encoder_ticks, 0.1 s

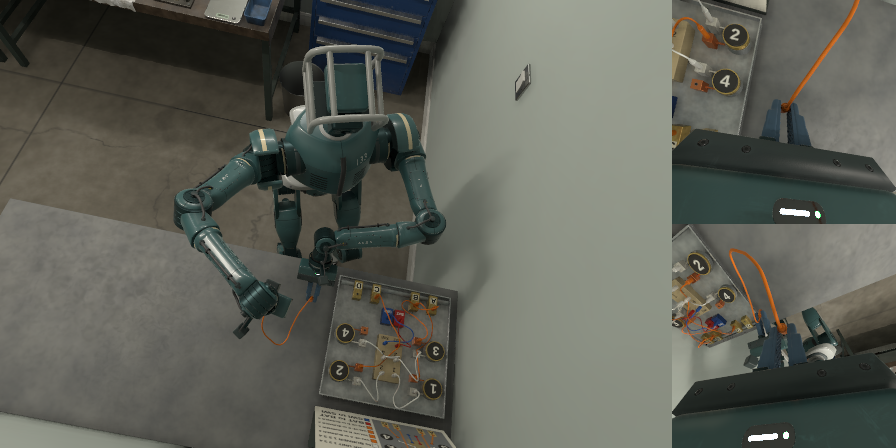R joints 127 40 -110 70 129 -110 67, 474 -267 1165, -22 15 -96, -57 -82 0, 11. L joints 94 -1 -95 98 59 -76 80, 444 -144 968, 53 -24 -82, -42 -91 0, 11. Torso joints 370. Base. Camera 727 -292 2203, -37 20 -91, 23 96 12
3488,2508,792,2842,3513,793,2806,11,3121,2038,967,3162,2716,1181,2958,11,370,0,0,2048

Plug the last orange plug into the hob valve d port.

3487,2522,798,2902,3459,831,2758,0,3123,2059,970,3188,2713,1168,2975,0,370,0,0,2048
